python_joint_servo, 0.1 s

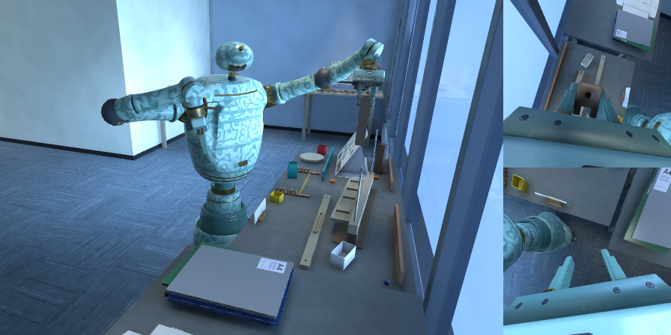R joints 45 93 -13 135 149 -116 28, 321 -341 380, 10 16 -98, 84 -55 0, 51. L joints 118 20 -78 40 143 -112 4, 654 157 536, 25 -44 -86, -86 -50 1, 35. Torso joints 319. Base. Camera 1281 -1032 744, -67 65 -35, 69 72 2
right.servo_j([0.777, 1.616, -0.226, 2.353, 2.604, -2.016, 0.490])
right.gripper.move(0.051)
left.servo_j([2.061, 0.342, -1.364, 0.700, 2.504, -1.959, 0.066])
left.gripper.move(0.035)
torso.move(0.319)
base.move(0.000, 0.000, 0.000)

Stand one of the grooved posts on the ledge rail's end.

right.servo_j([0.778, 1.620, -0.230, 2.353, 2.603, -2.010, 0.484])
left.servo_j([2.062, 0.342, -1.364, 0.702, 2.505, -1.959, 0.068])
left.gripper.move(0.025)
base.move(0.019, -0.002, -0.041)
